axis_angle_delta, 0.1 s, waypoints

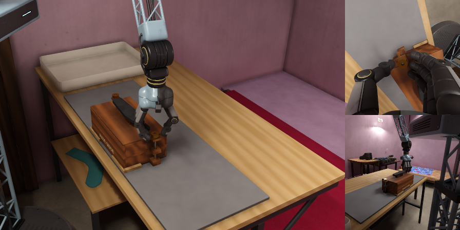R 614 96 150, -3 0 -100, -97 -26 3, 37, tips 0 -31 176, 30 26 178, 0 29 178, -30 26 178. Camera 889 -1025 891, -16 85 -51, 98 20 2

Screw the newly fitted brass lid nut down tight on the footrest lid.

position: -0.1 0.0 0.0; rotation: 0.00 0.00 1.00 7.0; gripper: 3.7; index: 0.0 0.2 0.0; middle: 0.0 0.0 0.0; ring: 0.0 0.2 0.0
